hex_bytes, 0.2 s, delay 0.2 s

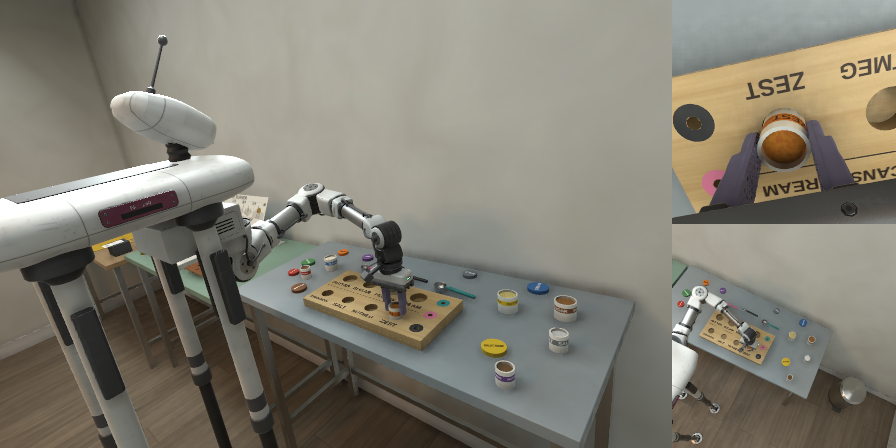R 76 588 966, 0 100 -1, -74 0 68, 39. Base. Camera 649, -5 31 95, 99 16 0

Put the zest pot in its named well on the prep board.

7FF800809800800800BD9800800800
